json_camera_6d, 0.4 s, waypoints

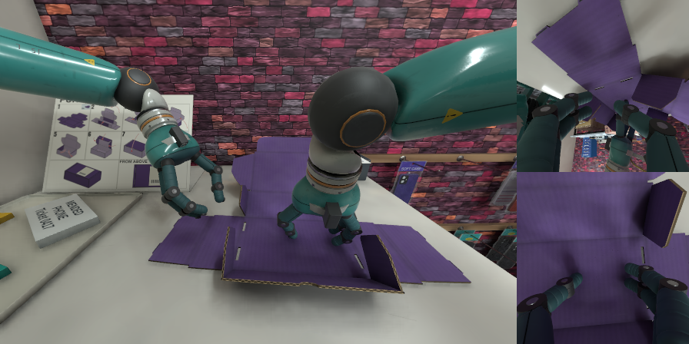R 103 114 320, 8 73 68, 99 -1 -11, 59, tips 0 -38 145, 12 39 147, -12 38 146. L -91 53 311, 54 84 2, 56 -37 74, 30, tips 0 24 146, 12 -23 147, -12 -23 146. Base. Camera 251, 0 -92 -39
{"right": {"position": [0.103, 0.114, 0.320], "rotation": [0.070, -0.687, 0.724, 0.994, -0.012, -0.107], "gripper": 0.059, "thumb": [0.000, -0.038, 0.145], "index": [0.012, 0.039, 0.147], "middle": [-0.012, 0.038, 0.146]}, "left": {"position": [-0.091, 0.053, 0.311], "rotation": [-0.636, 0.387, 0.668, 0.556, -0.371, 0.744], "gripper": 0.030, "thumb": [0.000, 0.024, 0.146], "index": [0.012, -0.023, 0.147], "middle": [-0.012, -0.023, 0.146]}, "base": [0.000, 0.000, 0.000]}

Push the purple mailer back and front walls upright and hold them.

{"right": {"position": [0.104, 0.130, 0.326], "rotation": [0.068, -0.677, 0.733, 0.993, -0.024, -0.115], "gripper": 0.068, "thumb": [0.000, -0.047, 0.147], "index": [0.012, 0.039, 0.147], "middle": [-0.012, 0.035, 0.148]}, "left": {"position": [-0.109, 0.054, 0.332], "rotation": [-0.711, 0.590, 0.383, 0.217, -0.333, 0.918], "gripper": 0.030, "thumb": [0.000, 0.024, 0.145], "index": [0.012, -0.023, 0.147], "middle": [-0.012, -0.023, 0.146]}, "base": [0.000, 0.000, 0.000]}
